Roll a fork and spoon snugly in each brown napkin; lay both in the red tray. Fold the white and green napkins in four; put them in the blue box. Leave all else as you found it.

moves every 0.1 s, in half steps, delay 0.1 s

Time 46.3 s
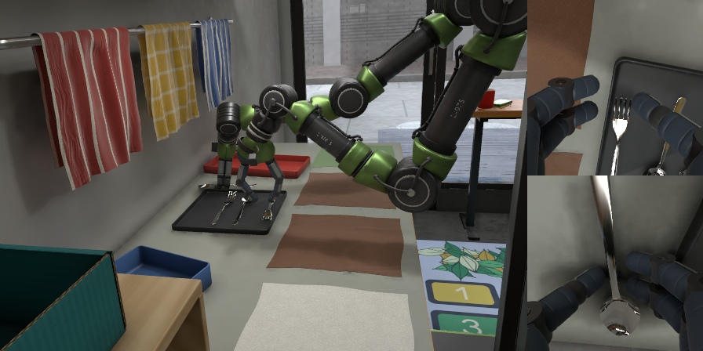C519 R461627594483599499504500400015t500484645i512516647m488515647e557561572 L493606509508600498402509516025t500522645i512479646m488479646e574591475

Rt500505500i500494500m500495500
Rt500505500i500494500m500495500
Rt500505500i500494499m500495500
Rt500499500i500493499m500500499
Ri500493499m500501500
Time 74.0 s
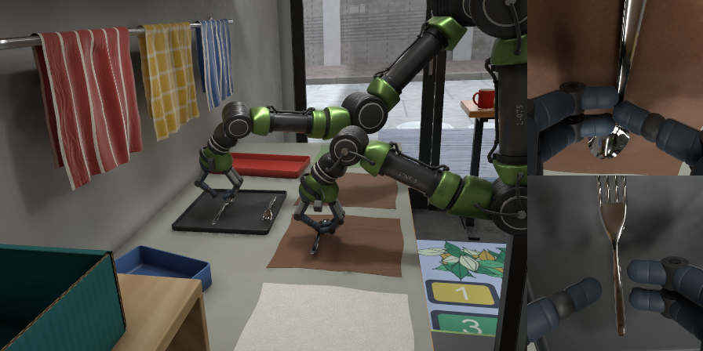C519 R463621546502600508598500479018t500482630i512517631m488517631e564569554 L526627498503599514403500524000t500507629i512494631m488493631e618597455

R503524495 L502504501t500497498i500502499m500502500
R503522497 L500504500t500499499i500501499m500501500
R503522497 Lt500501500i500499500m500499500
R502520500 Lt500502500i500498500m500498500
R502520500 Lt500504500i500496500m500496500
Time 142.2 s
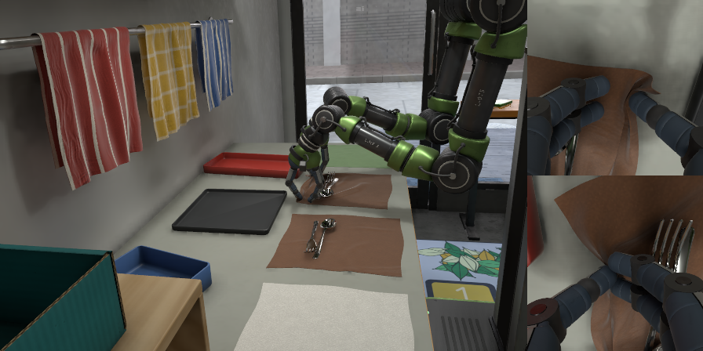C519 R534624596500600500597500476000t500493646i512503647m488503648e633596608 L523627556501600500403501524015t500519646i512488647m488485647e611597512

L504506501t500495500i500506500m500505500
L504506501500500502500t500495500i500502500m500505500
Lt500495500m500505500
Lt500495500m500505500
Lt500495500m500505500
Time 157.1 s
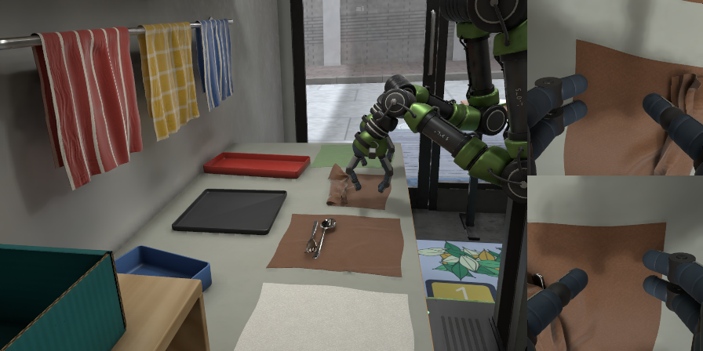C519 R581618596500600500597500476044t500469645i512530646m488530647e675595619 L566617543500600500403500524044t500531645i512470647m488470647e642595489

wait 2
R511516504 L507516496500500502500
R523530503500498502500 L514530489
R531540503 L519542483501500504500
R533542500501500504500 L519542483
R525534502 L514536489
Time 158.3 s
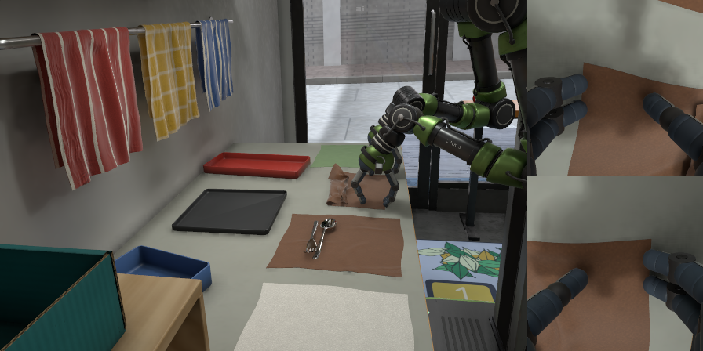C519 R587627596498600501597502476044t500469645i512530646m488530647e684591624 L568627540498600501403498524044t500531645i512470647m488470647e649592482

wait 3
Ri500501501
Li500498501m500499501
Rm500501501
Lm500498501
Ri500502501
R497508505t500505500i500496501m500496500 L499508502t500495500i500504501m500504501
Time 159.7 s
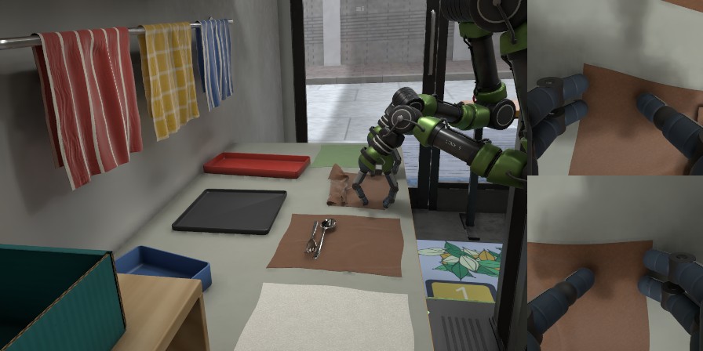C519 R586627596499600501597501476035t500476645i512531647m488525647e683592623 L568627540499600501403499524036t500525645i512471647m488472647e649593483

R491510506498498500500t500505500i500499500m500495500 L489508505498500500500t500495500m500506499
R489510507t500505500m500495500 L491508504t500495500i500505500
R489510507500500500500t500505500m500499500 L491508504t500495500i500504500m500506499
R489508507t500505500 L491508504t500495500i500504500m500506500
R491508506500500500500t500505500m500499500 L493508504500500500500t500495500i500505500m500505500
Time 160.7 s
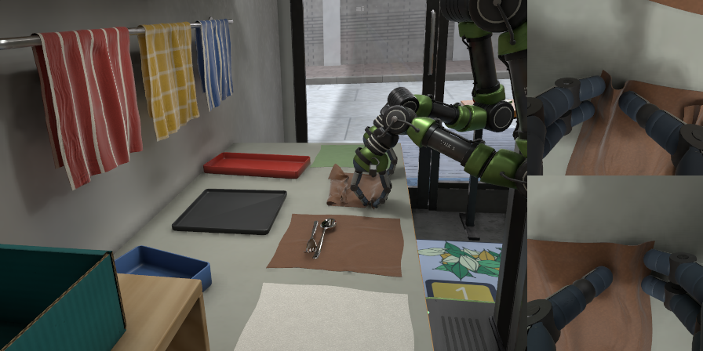C519 R583627596500600500597500476023t500490645i512531647m488529647e681593621 L565628541499600501403499524013t500511645i512484646m488477647e647594486

R493508506t500505500 Lt500495500i500505500m500506500
Rt500505500m500499500 Lt500495500i500505500
Rt500505500m500499500 Lt500495500i500505500m500507499
Rt500503499i500497500m500496500 L497508503t500495500i500505500
Rt500506496i500493498m500492498 Li500505500m500507499
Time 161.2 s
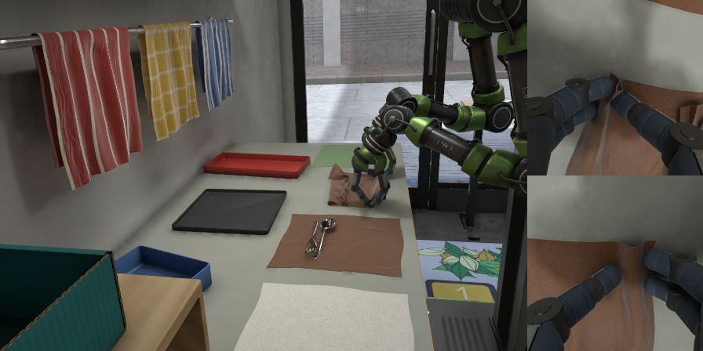C519 R582627596499600500597500476017t500497646i512531647m488530647e680593620 L564627541500600500403500524002t500504646i512491647m488479647e646594487

Rt500510494i500489498m500487498 Li500503500m500506500
Rt500510494i500489497m500487497 Li500501500m500505500
Ri500493499 Li500501499m500505500
Rt500504499i500495500m500494499 Lm500506499
Rt500503500 Lm500506500
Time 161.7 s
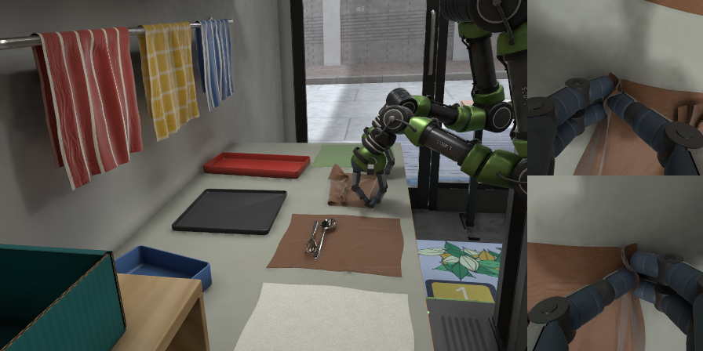C519 R582628597499600500597501476000t500507640i512520644m488519644e681593620 L564627541500600500403500524000t500503646i512490647m488487647e646594487

Ri500496500 Lm500506500
R499504504500500498500t500504499i500495499m500495499 Li500501500m500506500
Lm500507499
Ri500495499m500494499 Lm500508499
R499504504500500500500
Ri500494499 Lm500508498
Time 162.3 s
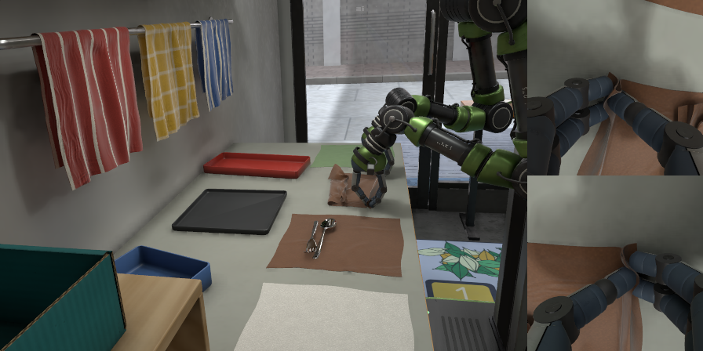C519 R582628597500600500597500476000t500507641i512519645m488518645e680593620 L564627541500600500403500524000t500503646i512489647m488491648e646594487

Rm500494498 Lm500509498
R499504504 L499508502t500497499i500502499m500505498
R497498505 L499502502t500492496i500506497m500508496
R495490505 L497494503t500488493i500509496m500512494
R495482505 L497486503t500485492i500511496m500514494
R495480505 L497480505
R495478505 L499478504i500510496
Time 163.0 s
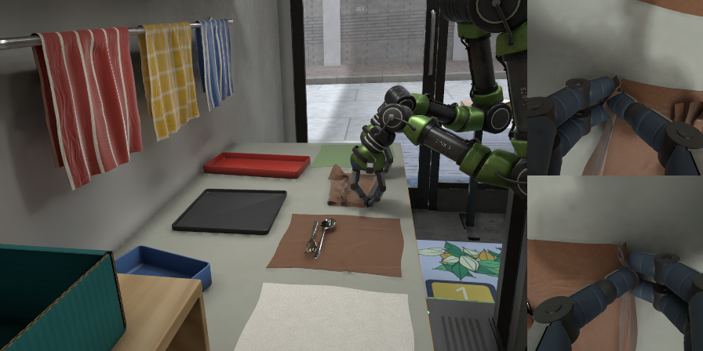C519 R581626597500600500597500476000t500507641i512519646m488518645e679594620 L563626541500600500403500524000t500502646i512491646m488491648e645594487

R497482505 L499480504
R497488505
L500494502
hold
hold
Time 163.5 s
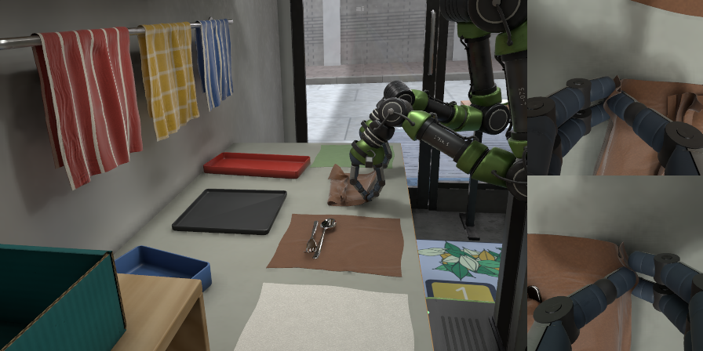C519 R581623597500600500597500476000t500507641i512519646m488518645e678594619 L563623541500600500403500524000t500502646i512491646m488491648e644595488

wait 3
R487488507 L491492506
R472476511 L481482508
R461464516 L472474511
R455464517 L470472511
R447466519 L464476515
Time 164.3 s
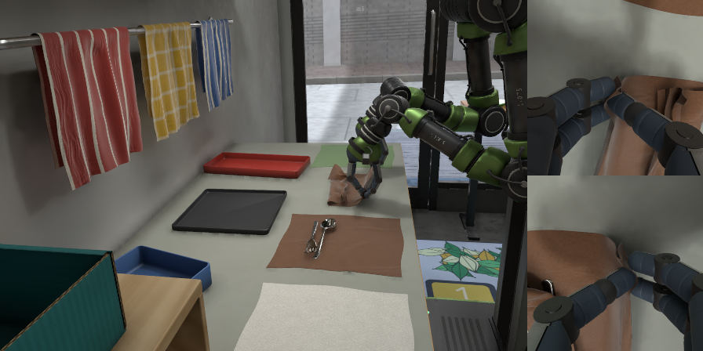C519 R577619598500600500597500476000t500507641i512519646m488518645e673595617 L560620542500600500403500524000t500502646i512491646m488491648e641596491

R439472519 L459480516
R435474520 L455484517
R433478522 L451486518
R433488522 L449492518
R435498521 L446500517
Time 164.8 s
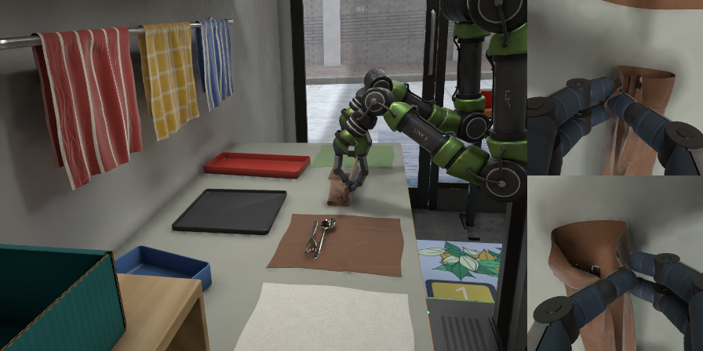C519 R564612602500600500597500476000t500507641i512519646m488518645e658598612 L552615545500600500403500524000t500502646i512491646m488492648e632598499

R437506519 L446504517
R441510518 L448506516
R458508514 L464504513
R478506509
L495502503
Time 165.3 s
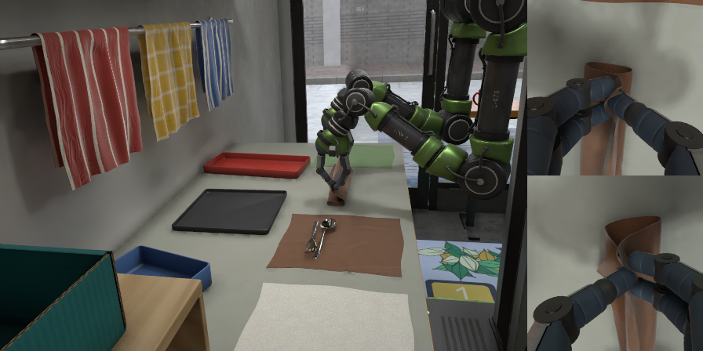C519 R552613605500600500597500476000t500507641i512519646m488518645e646598611 L541616548500600500403501524000t500502646i512491646m488492648e623598505

hold
hold
hold
R487512505 L489508507
R471522509 L476516510
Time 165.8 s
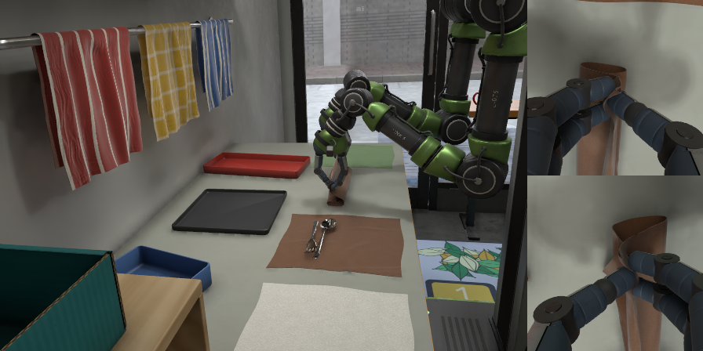C519 R550613605500600500597500476000t500507641i512519646m488518645e645598611 L540616548500600500403500524000t500502646i512491646m488492648e623598505

R458528512 L466522512
R456530514 L465526510
R464530513 L471524509
R474530510 L479522507
R481528507 L487522505
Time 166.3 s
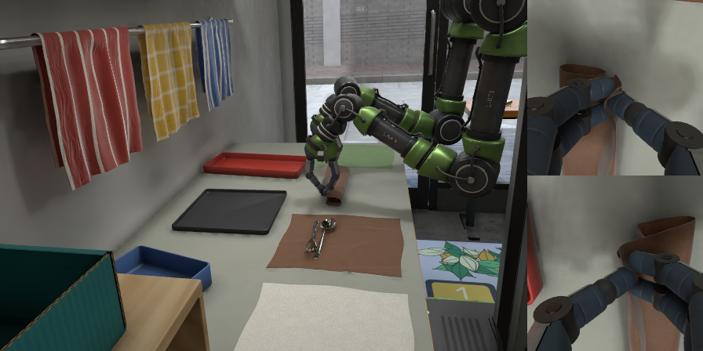C519 R543618607500600500597500476000t500507641i512519646m488518645e640597611 L533620550500600500403500524000t500502646i512491646m488492648e619598508

R485528506 L489520505
R485528506 L489522505
R485528508 L489520505
hold
R495510503 L497508503
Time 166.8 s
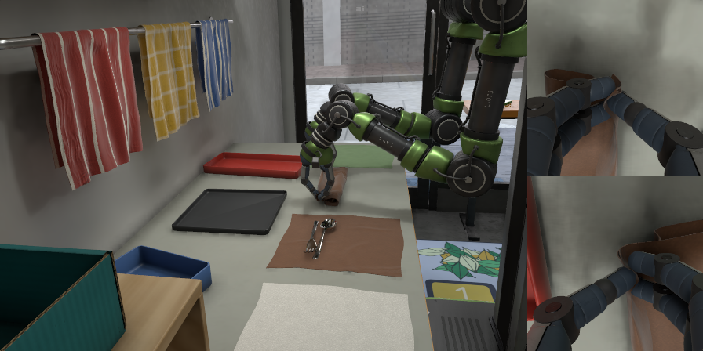C519 R539624608500600500597500476000t500507641i512519646m488518645e638597611 L530624550500600500403500524000t500502646i512491646m488492648e618598508

R500504502
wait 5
R502500501
hold
hold
hold
R500506502 L500504502
R500510502 L500508502
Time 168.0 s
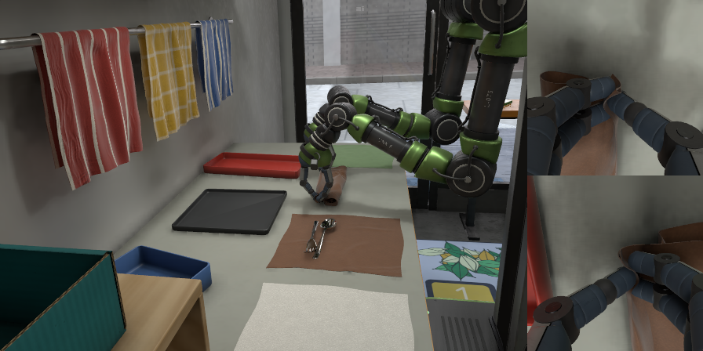C519 R538625608500600500597500476000t500507641i512519646m488518645e638597611 L530625550500600500403500524000t500502646i512491646m488492648e618598508

R500512502 L500510502
R502512501m500494498 L500510502500500502500t500486493
R502510501501500504500t500498500i500494499m500493499 L499508502501500504500t500492495i500507497m500510496
R504506501502500508500t500487503i500495500m500495500 L497504503502500508500t500500498i500503499m500505498
R504504501503500512500t500480504i500495501m500496501 L497502505502500510500t500511500i500496500m500496499
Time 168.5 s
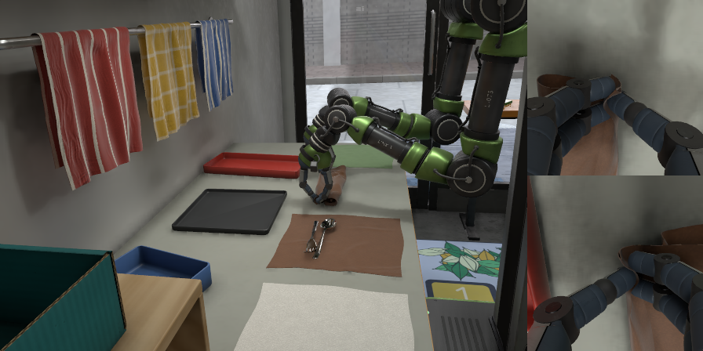C519 R538626608500600500597500476000t500507642i512518646m488518646e639597611 L529626550499600500403499524000t500503646i512491646m488492648e618598508

R504502501503500512500t500479504i500497501 L497502505503500512500t500507500i500500501m500499499
R503502503503500512500t500485502i500501501m500502501 L499502504503500512500t500514500i500491500m500491499
R503500503503500512500 L497502503503500512500t500509500i500494500m500493500
R497500505503500514500t500497500 L491500504503500514500t500506500
R493498504504500518500 L487500505504500516500
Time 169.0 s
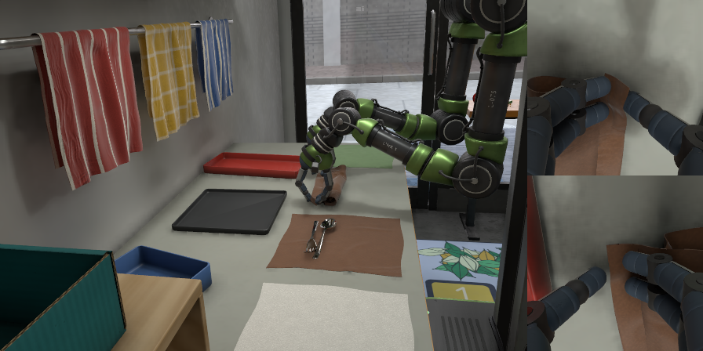C519 R538627608492600502597508476015t500483646i512515647m488515647e643598611 L528627551492600502403492524012t500516645i512486646m488487646e621598506

R489498505505500519500 L483498508504500516500
R487498505505500519500 L483498508504500516500
R487498505505500519500 L481498508504500516500
R487494505505500519500 L483496506504500516500
R492484502 L486486501503500512500
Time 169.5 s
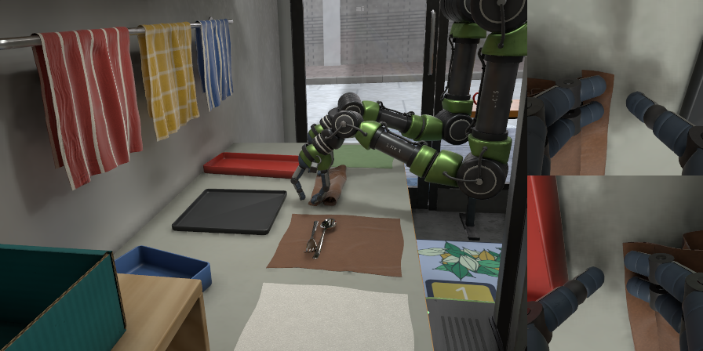C519 R535626609479598505595521476017t500483646i512516647m488516647e648598611 L524626552481598505405481523016t500518645i512484646m488484647e623598505

R496472501 L490474494
R500462498 L493464489
R503458493t500497500i500504500m500504500 L495460487500500500500t500503500i500496500m500497500
R515458478496500491500t500492500i500509500m500508500 L501458471498500492500
R530460460493500481500t500497500i500504500m500503500 L505456452494500483500t500504500i500495500m500496500
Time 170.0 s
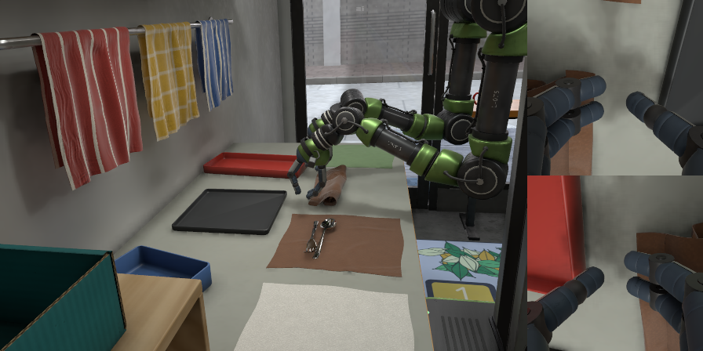C519 R534620608474596507593527477017t500482646i512516647m488517647e648598611 L521621550477597506406476523017t500518645i512484646m488484647e623598505

R539462446494500473500t500491500i500510500m500509500 L511460444495500479500t500505500i500495500m500495500
R540466443493500471500t500488500i500512500m500512500 L510470456496500482500
R532476460494500477500t500489500
R520486479 Lt500501500
hold
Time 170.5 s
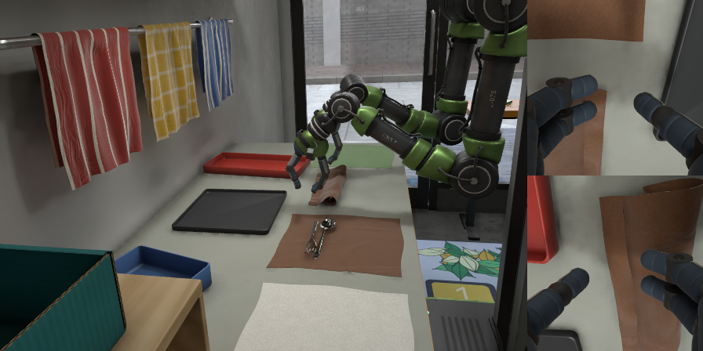C519 R540613599487599503596513476041t500470646i512528647m488528647e641598609 L522614542486599504404486523029t500524645i512478646m488478647e619598507

hold
hold
hold
R505506488500498498500t500499500 L506494490500494498500
R508510473499498496500i500501500m500501500 L513488478500488498500
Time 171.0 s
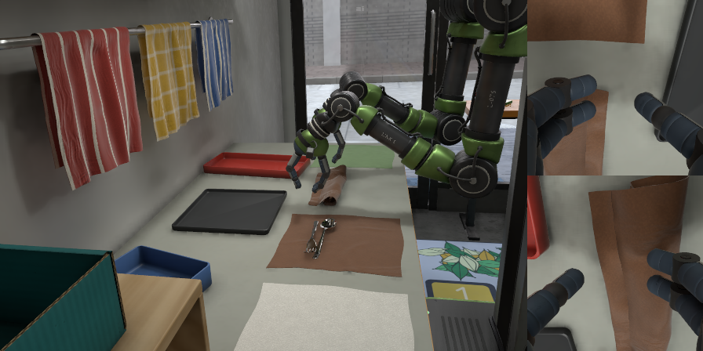C519 R542611597491600502597509476050t500466646i512533647m488533647e640597609 L523613541488599503404487523030t500524645i512477646m488477647e618598507

R512512462499500494500 L518482471500484498500
R513514458498500492500t500499500 L519480469499482496500
R515514457498500492500m500501500 L519480467501482496500
R514514456498500492500t500498500i500501500m500501500 L519480467501482496500
R514512456498500492500t500499500 L519482467501482496500
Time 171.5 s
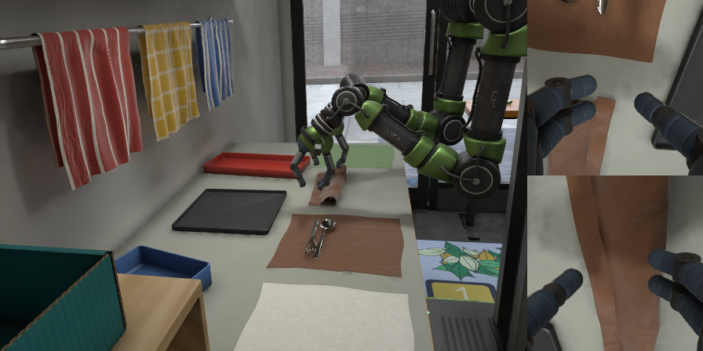C519 R544614589496600501597504476052t500465646i512534647m488534647e639597608 L526609535490599502401489512030t500524645i512477646m488477647e619598506

R512512456498500492500 L521480468499482496500
R512518456 L526482469499484496500
R510524456 L535482473500486498500
R510530455 L540484476500488500500
R510530456 L540486478500488500500
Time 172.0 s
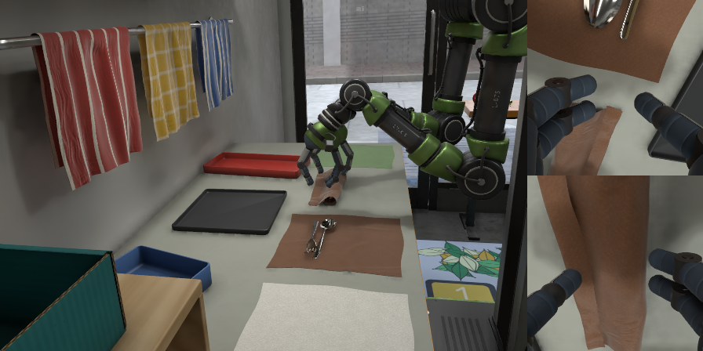C519 R546617580500600501597500476053t500464646i512535647m488534647e638597606 L531605528491600502400491500030t500524645i512477646m488477647e621598505

R507528470498500500500 L530492487
R505526485 L517496494
R501524498
R502522501
R502522501
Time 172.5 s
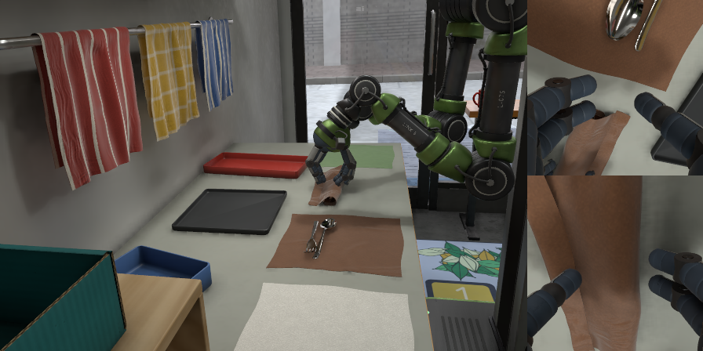C519 R547623574500600500597500476053t500464646i512535647m488534647e639597606 L535604525491600502400491496030t500524645i512477646m488477647e625598504

R502522501
R502522501
R502520501
R501516504
hold
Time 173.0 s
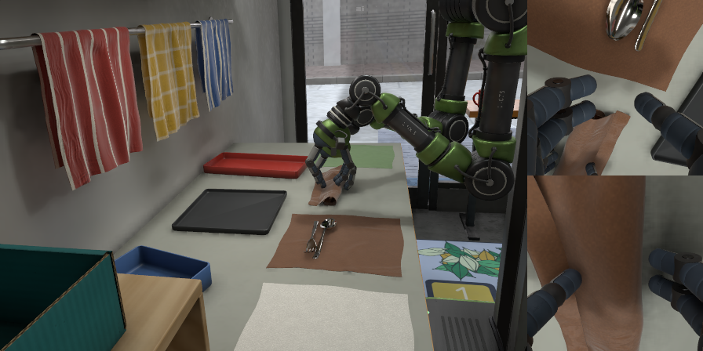C519 R547627574500600500597500476053t500464646i512535647m488534647e640597606 L535604525491600502400492496030t500524645i512477646m488477647e625598504

hold
R502502501
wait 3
Rt500502500i500498500m500498500
Rt500505500i500495500m500495500
hold
Rt500506500i500494500m500495500
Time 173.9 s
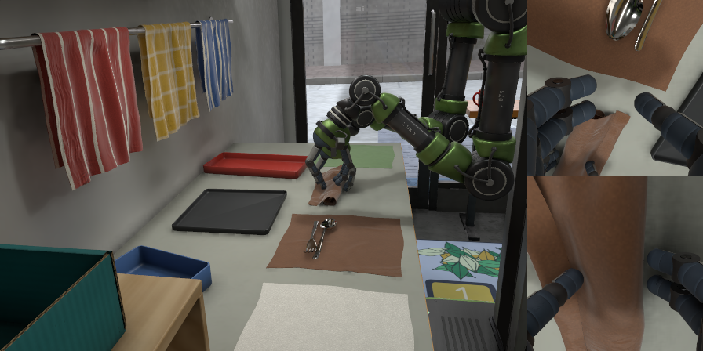C519 R547627574500600500597500476049t500467646i512532647m488532647e640597606 L535604525491600502400492496030t500524645i512477646m488477647e625598504

Rt500506500i500494500m500495500
Rt500506500i500494500m500494500
Rt500506500i500494500m500495500
Rt500506500i500494500m500495500
Rt500506500i500494500m500494500
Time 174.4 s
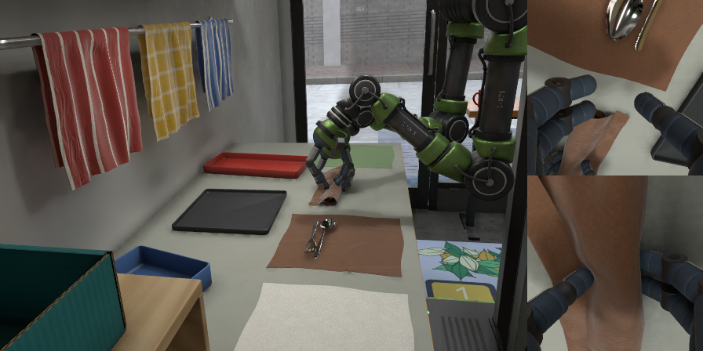C519 R547627574500600500597500476033t500475646i512524647m488525647e640597606 L535604525491600502400492496030t500524645i512477646m488477647e625598504

Rt500506500i500494500
Rt500506500i500494500m500494500
Rt500506500i500494500m500494500
Rt500507499i500493499
Rt500507499i500493499m500494499
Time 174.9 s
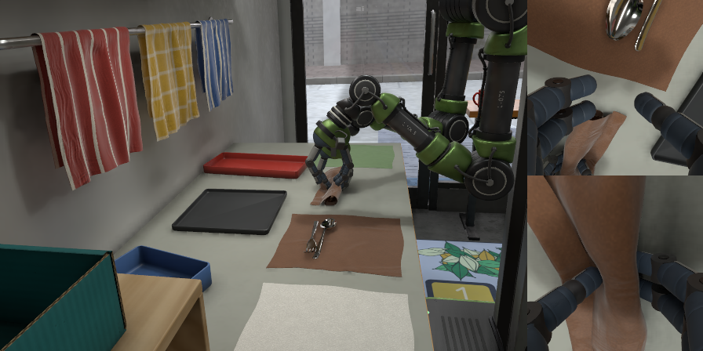C519 R546627574500600500597500476018t500482646i512517647m488517647e640597606 L535604525491600502400492496030t500524645i512477646m488477647e625598504

Rt500507499i500494499m500494499
Rt500506500i500494500m500495500
Rt500505500i500495500m500495500
Rt500506500i500494500m500496500
Rt500501499i500493499m500494500
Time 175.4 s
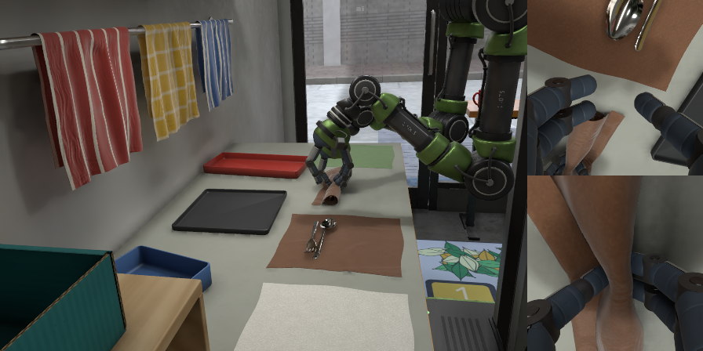C519 R546627574500600500597500476008t500488646i512512648m488512647e640597606 L535604525491600502400492496030t500524645i512477646m488477647e625598504

Ri500492499
Ri500496498m500493499
Rm500492499
Rm500492499
Ri500497499m500497499
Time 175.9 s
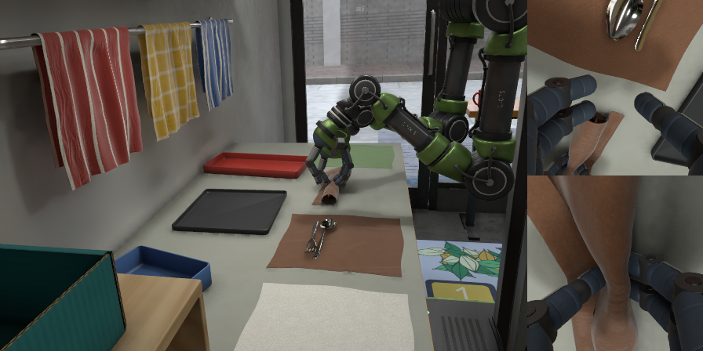C519 R546627574500600500597500476007t500485646i512509648m488509648e640597606 L535604525491600502400492496030t500524645i512477646m488477647e625598504

Rt500507497i500493498m500494497
Rt500510496i500491497m500492496
Rt500511496m500491496
Rt500512495i500491496m500491495
Ri500490496m500490495
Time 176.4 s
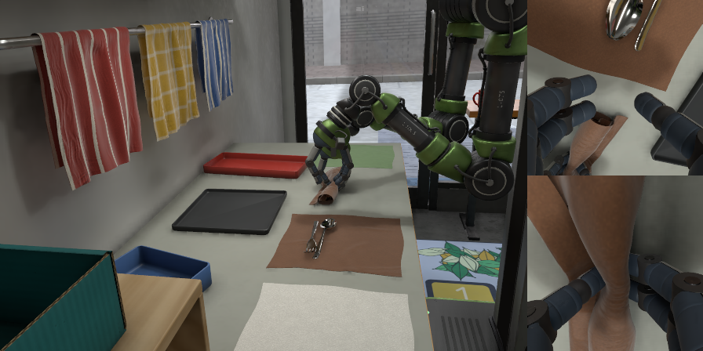C519 R546627574500600500597500476005t500486646i512508647m488508648e640597606 L535604525491600502400492496030t500524645i512477646m488477647e625598504

Rt500513494
Rt500513495m500490496
hold
hold
Ri500489495
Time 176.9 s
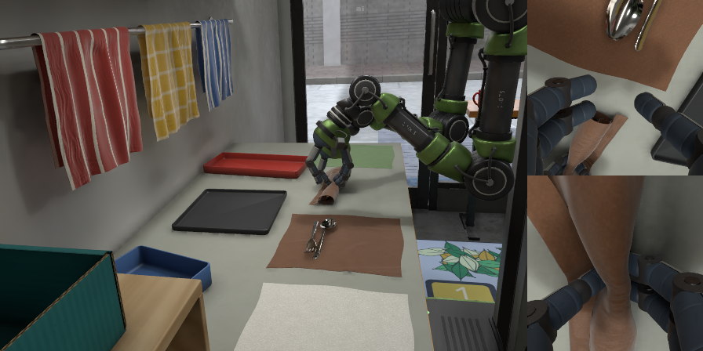C519 R547627574500600500597500476005t500486646i512509648m488507647e640597606 L535604525491600502400491496030t500524645i512477646m488477647e625598504

hold
hold
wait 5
R502500501
R502494501
R502486501
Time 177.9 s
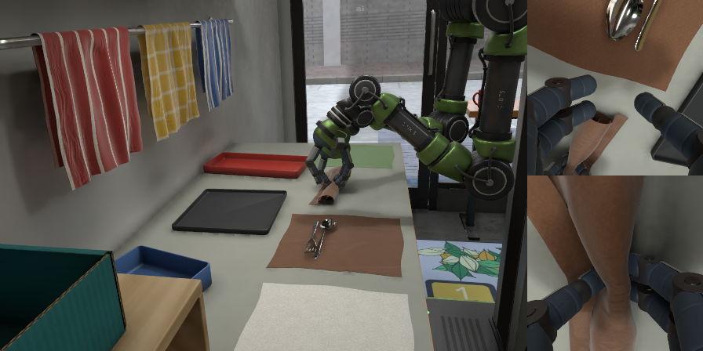C519 R547627574500600500597500476005t500486646i512508647m488507647e640597606 L535604525491600502400492496030t500524645i512477646m488477647e625598504

R500480502
R501476504
R498470509t500509496i500492497
R495462514t500508496i500493497
R492458518
